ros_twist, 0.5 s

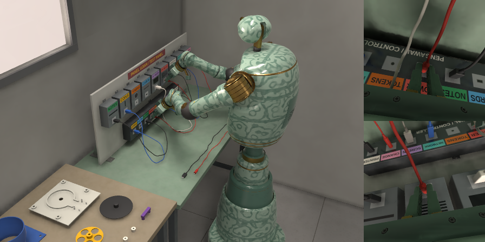R 621 -170 260, 66 0 -75, -1 100 0, 11. L 622 2 94, 66 -1 -76, 1 100 0, 11. Base. Camera -445 1789 1290, 38 -77 -51, -90 -44 0

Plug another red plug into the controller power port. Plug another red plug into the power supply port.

right_twist: {linear: {x: 0.000, y: 0.000, z: 0.000}, angular: {x: 0.00, y: 0.00, z: 0.01}}
right_gripper: {position: 0.022}
left_twist: {linear: {x: 0.000, y: 0.001, z: 0.002}, angular: {x: 0.00, y: 0.00, z: 0.00}}
left_gripper: {position: 0.022}
cmd_vel: {linear: {x: -0.001, y: 0.000}, angular: {z: -0.001}}
